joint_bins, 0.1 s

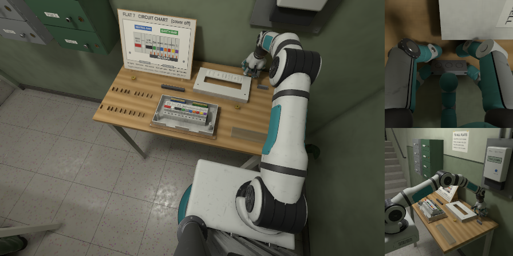R joints -2 61 59 -1 48 -30, 814 22 22, 21 -1 -98, 82 55 17, 42, tips 0 -30 146, 29 -10 146, 22 28 148, 12 -17 93, -33 -12 148. Torso joints 685. Base. Camera 4 201 760, 43 10 -90, 23 -97 0

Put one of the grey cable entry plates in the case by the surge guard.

128 123 130 128 131 128 44 128 128 128 128 128 128 128 128 128 128 128 128 128 128 128 128 128 128 128
